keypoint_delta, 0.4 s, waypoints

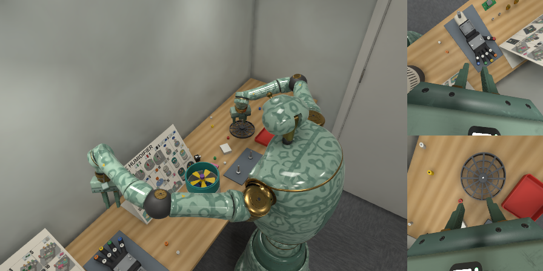R 144 1119 1270, -2 97 24, 99 -1 13, 51. L -401 931 607, 2 94 -34, -100 -1 -8, 28. Base. Camera 1251, -4 69 72, 100 6 0

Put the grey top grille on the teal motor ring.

R532560563501500505501499506 L500500500
